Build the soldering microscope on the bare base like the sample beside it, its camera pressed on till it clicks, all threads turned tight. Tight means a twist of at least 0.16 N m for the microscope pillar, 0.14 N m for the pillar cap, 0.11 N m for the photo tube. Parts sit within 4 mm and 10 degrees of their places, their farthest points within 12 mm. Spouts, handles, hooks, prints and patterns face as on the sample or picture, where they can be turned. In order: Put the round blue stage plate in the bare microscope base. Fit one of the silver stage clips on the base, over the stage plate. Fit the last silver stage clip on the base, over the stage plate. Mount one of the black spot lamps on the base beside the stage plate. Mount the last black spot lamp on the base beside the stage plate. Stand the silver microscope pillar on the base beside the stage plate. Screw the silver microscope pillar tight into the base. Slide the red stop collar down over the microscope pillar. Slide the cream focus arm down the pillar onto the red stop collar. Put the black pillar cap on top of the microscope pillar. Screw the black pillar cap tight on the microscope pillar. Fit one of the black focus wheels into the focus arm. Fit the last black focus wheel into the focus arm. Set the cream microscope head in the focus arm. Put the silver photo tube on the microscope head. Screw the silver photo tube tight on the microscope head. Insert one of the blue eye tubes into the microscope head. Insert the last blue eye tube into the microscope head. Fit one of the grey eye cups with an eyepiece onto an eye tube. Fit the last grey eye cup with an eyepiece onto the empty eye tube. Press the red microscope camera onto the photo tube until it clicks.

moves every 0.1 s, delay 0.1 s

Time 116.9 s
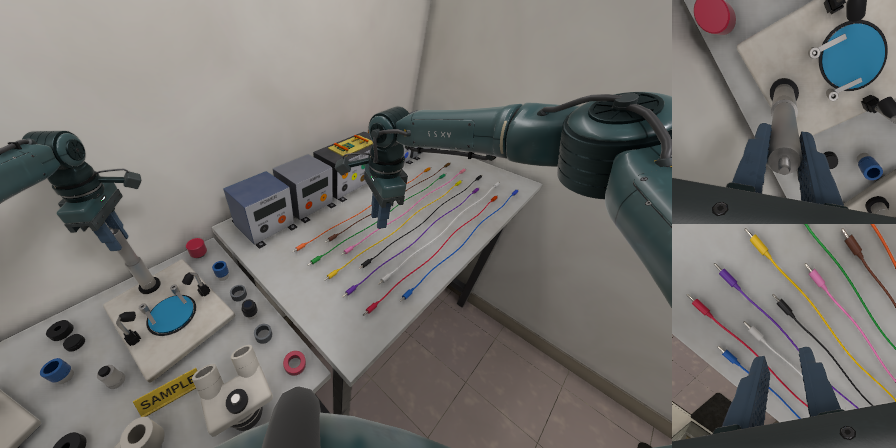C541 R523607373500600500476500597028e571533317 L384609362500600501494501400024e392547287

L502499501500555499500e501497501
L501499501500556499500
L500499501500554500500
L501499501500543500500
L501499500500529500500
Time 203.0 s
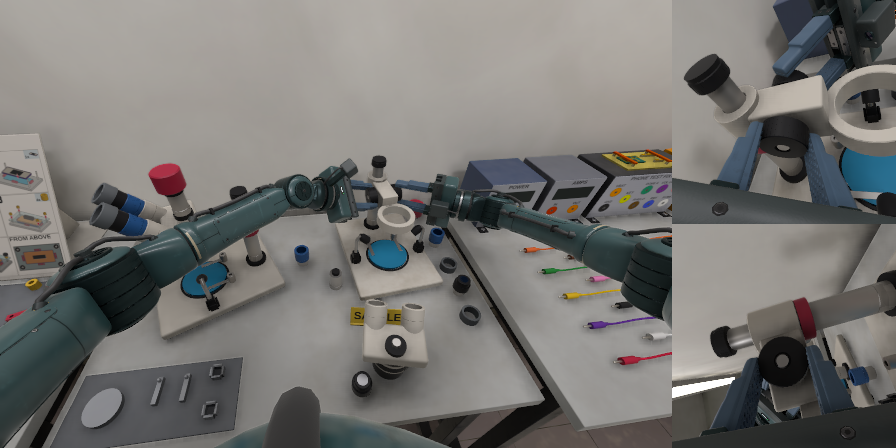C541 R535598391408505540502600493040e599566301 L523597388575540552522559423038e435569301

hold
R499500500500499500540 L503499499500501499516
R499500500500500500540
R499500500500500500540
R500500500500500500540
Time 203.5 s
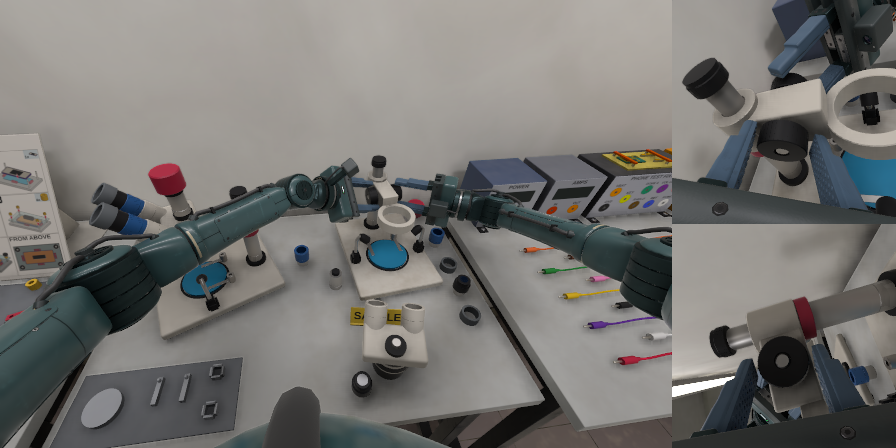C541 R534598390408505540502600493059e599566301 L524596388576540552522559422054e435569301

R500500500500500500540 L500500500
R500501500500500500540
R501501500500500500533
R500500500
hold
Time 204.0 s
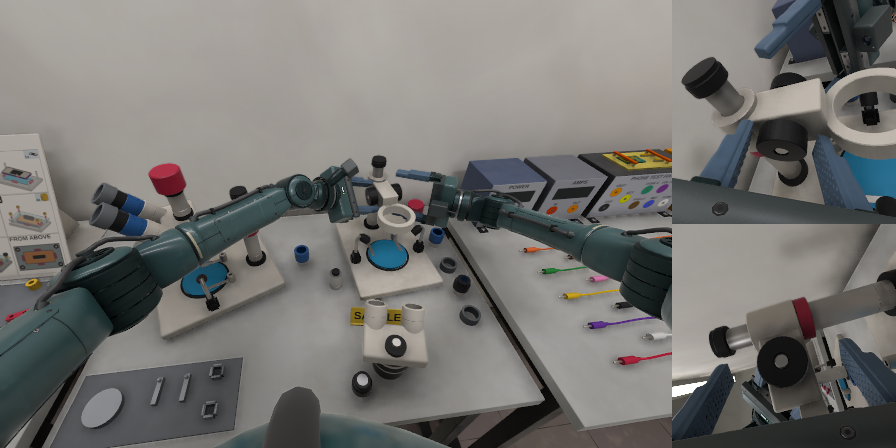C541 R534598390408505539502600493104e599566301 L524596388576539552522559422054e435569301

hold
R501500500
R503500499 L497498499
R507500497e505495499 L493496496
R514500493503499497500e510493495 L487493492498499501500
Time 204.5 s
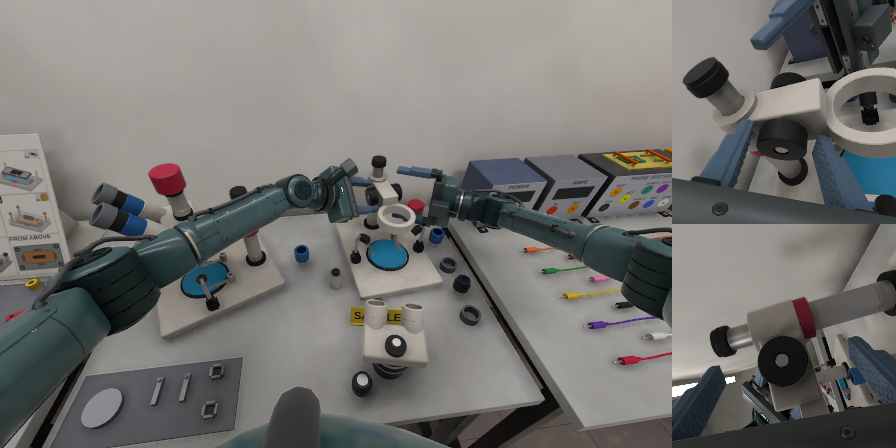C541 R535598390408505539502600493110e599566301 L523596388576539552522559423054e435569301

R519499490507498493500 L480491486495499502500
R524500485514497485500 L470488477488497505500
R525500480520494478500 L461489469482494508500
R522498474523491474500 L455489464479492510500
R517496471524490474500 L454492461478491511500e461464490
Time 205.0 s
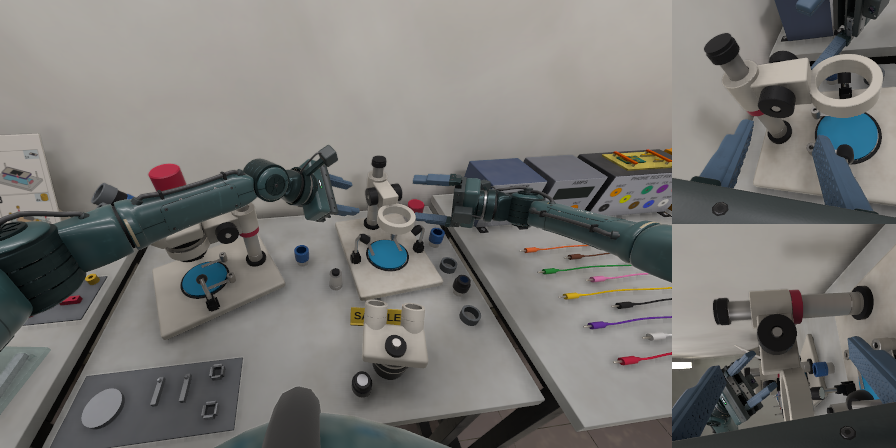C541 R546598383409518536526595517110e608560295 L508591377569555548523546414054e418558300

R509495469523488474500 L455494460478491512500e466465488
R504494468523486475500 L456495458479490512500
R498494467522484475500 L456496457479489513500
R495494467521482476500 L455497456480489513500
R492494468521480477500 L456499455481488514500
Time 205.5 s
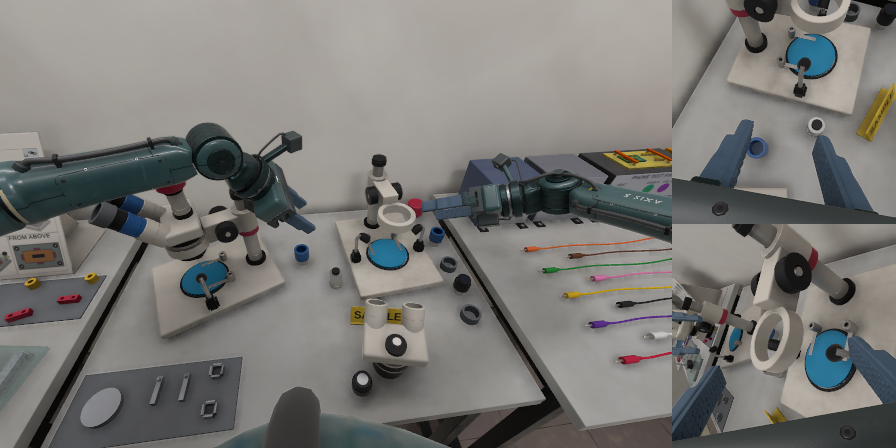C541 R548594366416545529553559561110e621548284 L485587356547582533533518407054e400542294

R491494469520479478500 L456500455482487514500
R489494470519478478500 L457499455482487515500e484479485
R488495470518476478500 L456500454483487516500
R486496470517474479500 L457500454484487516500
R486496470516473480500 L460501456486487515500
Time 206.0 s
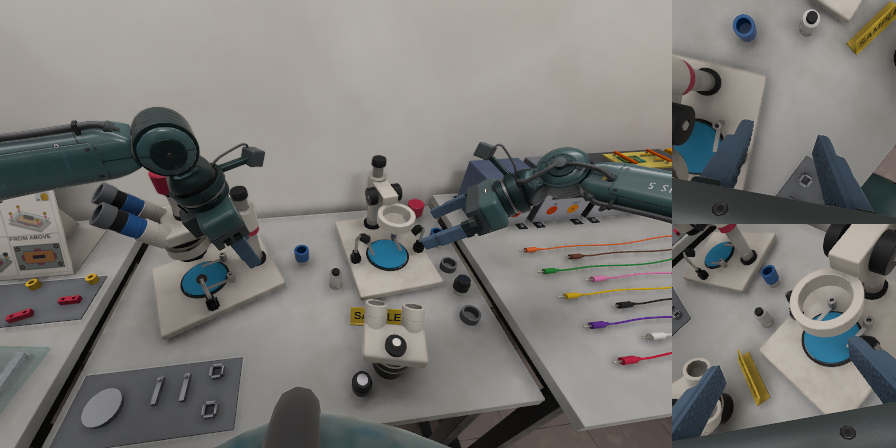C541 R543592350429568518535512593110e624541279 L462588333518597513552502415054e390532285

R485496471515472481500e496488506 L469500466489490512500
R485496471514471482500e494488509 L479500477492493509500
R484497471512470483500e492489512 L490500489
R484499471511469484500e489490515 L497500496
R484499471509468485500e486489518
